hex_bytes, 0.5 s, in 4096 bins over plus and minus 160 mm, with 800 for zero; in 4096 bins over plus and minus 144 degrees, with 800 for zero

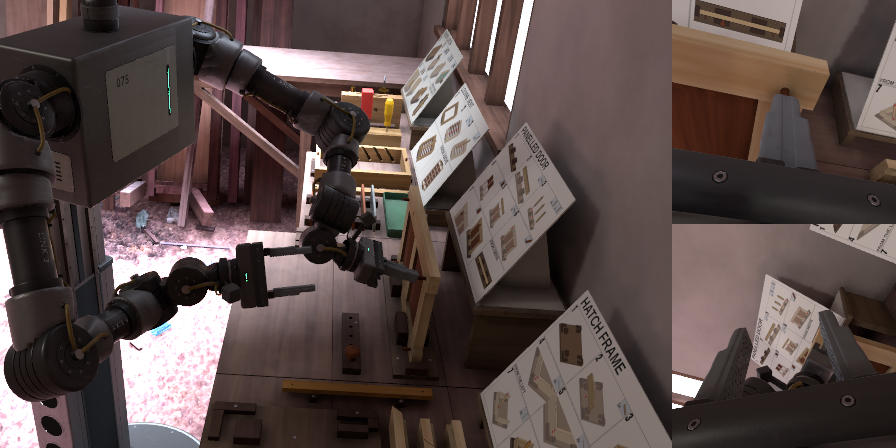R -4 676 1046, 99 -10 13, 15 88 -45, 56. L 214 784 1212, 96 29 0, 0 0 -100, 0. Base. Camera 1015, 3 49 87, 100 -7 0

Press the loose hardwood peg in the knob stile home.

80A7DB7AE8048027FF7C886580594A7FF7D8803FFF7FB800800
